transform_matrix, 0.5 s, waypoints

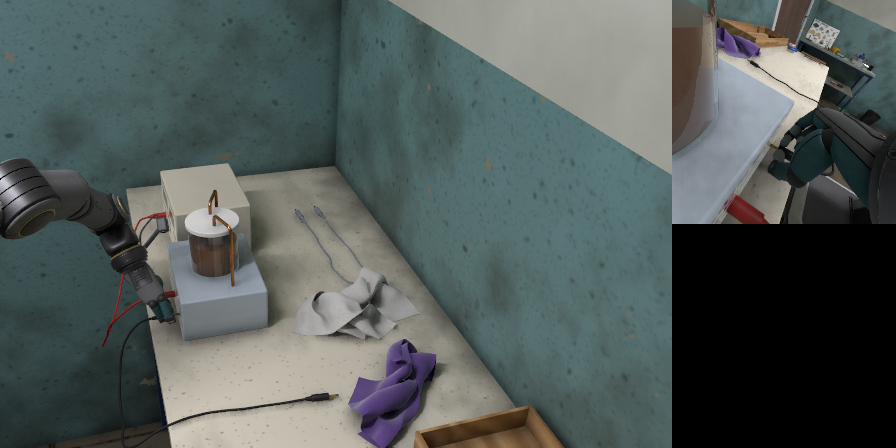R 480 257 30, 39 1 -92, 4 -100 0, 3, tips 15 28 91, 15 48 91, 6 38 53. Base. Camera 406 -818 836, 29 82 -50, 95 -31 4
matrix: 0.921 0.038 0.387 0.480 0.036 -0.999 0.012 0.257 0.387 0.003 -0.922 0.030; gripper: 0.003; thumb: 0.015 0.028 0.091; index: 0.015 0.048 0.091; middle: 0.006 0.038 0.053
base: 0.000 0.000 0.000

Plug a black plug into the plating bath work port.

matrix: 0.920 0.037 0.390 0.467 0.035 -0.999 0.012 0.257 0.391 0.003 -0.921 0.029; gripper: 0.009; thumb: 0.015 0.024 0.091; index: 0.016 0.054 0.091; middle: 0.006 0.037 0.056
